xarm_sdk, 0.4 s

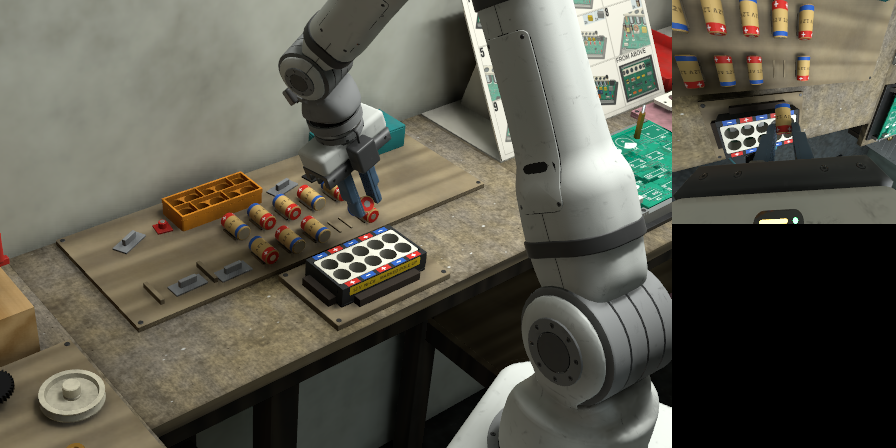R 442 -248 93, -21 -28 -94, -26 -91 33, 21. Camera -92 792 848, 40 -72 -56, -86 -51 5
arm.set_servo_cartesian([442.3, -248.2, 92.7, 160.6, 6.5, -18.2])
arm.set_gripper_position(164)

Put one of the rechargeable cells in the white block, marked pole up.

arm.set_servo_cartesian([419.3, -223.9, 103.1, 167.5, 37.7, -23.7])
arm.set_gripper_position(84)
